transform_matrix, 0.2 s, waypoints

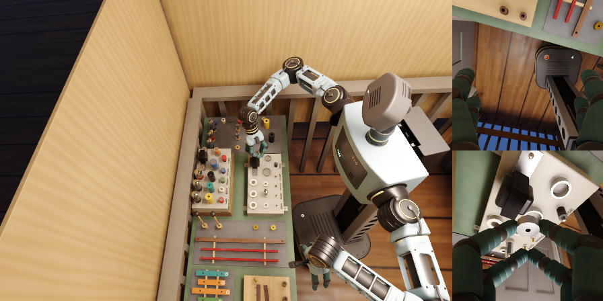R 392 -246 981, -10 39 -92, -97 -25 0, 18, tips 18 -17 130, 19 18 131, -19 6 127, -19 -6 127. L 340 300 1120, 0 0 -100, 0 -100 0, 112, tips 19 66 131, 19 -66 131, -19 -66 131, -19 66 131. Base. Camera 537 432 2176, 0 -53 -85, -97 19 -12
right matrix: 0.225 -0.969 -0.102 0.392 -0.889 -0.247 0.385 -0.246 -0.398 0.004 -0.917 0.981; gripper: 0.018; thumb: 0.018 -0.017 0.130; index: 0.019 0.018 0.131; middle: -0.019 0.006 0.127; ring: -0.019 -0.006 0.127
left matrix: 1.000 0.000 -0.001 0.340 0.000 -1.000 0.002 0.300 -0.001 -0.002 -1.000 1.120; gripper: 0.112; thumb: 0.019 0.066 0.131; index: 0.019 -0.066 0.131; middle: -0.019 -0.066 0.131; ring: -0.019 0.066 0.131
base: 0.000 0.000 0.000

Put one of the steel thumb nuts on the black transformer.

right matrix: -0.083 -0.996 0.037 0.422 -0.911 0.091 0.403 -0.197 -0.405 0.000 -0.914 0.971; gripper: 0.003; thumb: 0.018 -0.007 0.126; index: 0.019 0.002 0.124; middle: -0.019 0.001 0.124; ring: -0.019 0.000 0.124
left matrix: 1.000 0.000 -0.001 0.340 0.000 -1.000 0.000 0.300 -0.001 0.000 -1.000 1.120
